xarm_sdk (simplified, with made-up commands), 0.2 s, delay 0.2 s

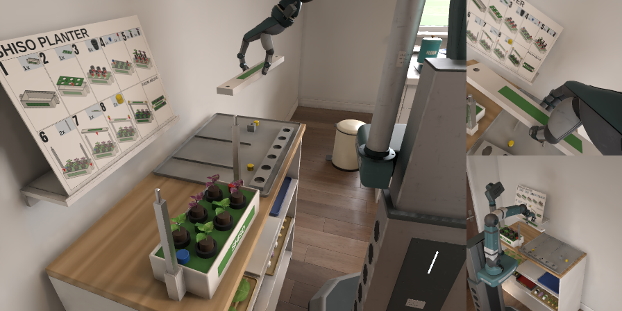R 29 511 1210, -17 4 -99, 20 98 0, 39, tips 16 19 124, 21 73 125, 4 74 125. Base. Camera -820 336 1438, 83 24 -51, 26 -96 -4
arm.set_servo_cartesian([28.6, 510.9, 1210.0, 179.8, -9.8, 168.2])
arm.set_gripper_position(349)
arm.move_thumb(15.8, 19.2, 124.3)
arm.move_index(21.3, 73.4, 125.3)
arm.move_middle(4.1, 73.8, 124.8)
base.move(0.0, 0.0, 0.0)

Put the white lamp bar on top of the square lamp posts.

arm.set_servo_cartesian([28.9, 510.9, 1210.4, 179.8, -9.8, 168.3])
arm.set_gripper_position(217)
arm.move_thumb(16.2, 31.7, 122.1)
arm.move_index(21.1, 65.5, 123.9)
arm.move_middle(4.1, 69.3, 123.5)
base.move(-122.3, 3.0, -3.0)
